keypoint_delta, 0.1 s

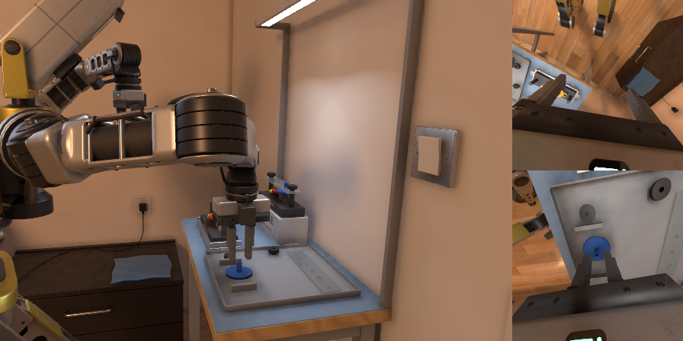R -23 318 747, 0 100 0, 93 0 36, 24. L -340 104 1020, 0 100 0, -60 0 80, 110. Base. Camera 1168, 1 18 98, 100 -3 0

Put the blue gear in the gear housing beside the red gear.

R499508499 B500500500
